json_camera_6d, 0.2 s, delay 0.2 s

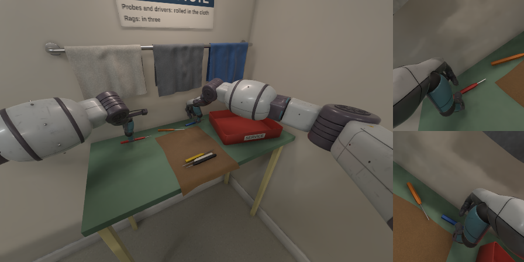R -19 -65 854, -6 79 61, -58 -53 62, 10, tips 24 36 133, 26 80 135, 8 54 93. L -317 29 712, -3 80 60, 42 56 -72, 10, tips 24 -37 133, 26 -80 135, 9 -54 93. Base. Head -17 33. Camera 438, 0 -84 -54
{"right": {"position": [-0.019, -0.065, 0.854], "rotation": [-0.814, 0.315, -0.488, -0.577, -0.527, 0.624], "gripper": 0.010, "thumb": [0.024, 0.036, 0.133], "index": [0.026, 0.080, 0.135], "middle": [0.008, 0.054, 0.093]}, "left": {"position": [-0.317, 0.029, 0.712], "rotation": [0.909, -0.229, 0.348, 0.415, 0.557, -0.719], "gripper": 0.010, "thumb": [0.024, -0.037, 0.133], "index": [0.026, -0.080, 0.135], "middle": [0.009, -0.054, 0.093]}, "base": [0.000, 0.000, 0.000], "head": [-0.297, 0.576]}

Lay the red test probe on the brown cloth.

{"right": {"position": [-0.020, -0.062, 0.857], "rotation": [-0.814, 0.315, -0.487, -0.577, -0.528, 0.623], "gripper": 0.010, "thumb": [0.024, 0.037, 0.133], "index": [0.026, 0.080, 0.135], "middle": [0.008, 0.054, 0.093]}, "left": {"position": [-0.317, 0.029, 0.712], "rotation": [0.909, -0.229, 0.348, 0.416, 0.557, -0.719], "gripper": 0.010, "thumb": [0.024, -0.037, 0.133], "index": [0.026, -0.080, 0.135], "middle": [0.009, -0.054, 0.093]}, "base": [0.000, 0.000, 0.000], "head": [-0.297, 0.575]}
